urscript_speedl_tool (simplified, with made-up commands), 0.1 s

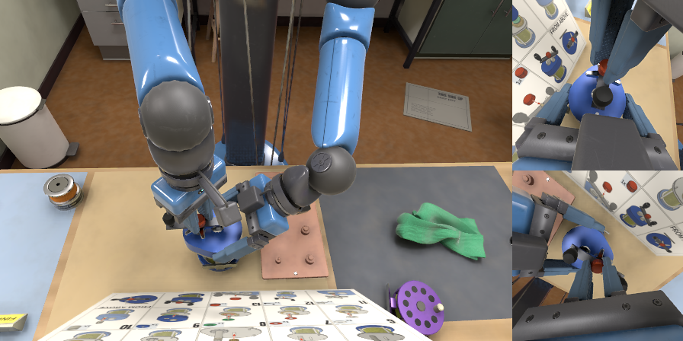R -74 468 261, 0 100 0, -64 1 -77, 20. L -42 521 265, -77 62 -16, -20 0 98, 86. Base. Camera 600, 4 79 61, 100 -4 0

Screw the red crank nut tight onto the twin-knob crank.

right: speedl(in_tool([0.000, 0.000, 0.000, 0.00, 0.00, 0.05]), a=5)
right: rq_move(172)
left: speedl(in_tool([0.000, 0.000, 0.000, 0.00, 0.00, 0.00]), a=5)
left: rq_move(44)
set_base([0.000, 0.000, 0.00])
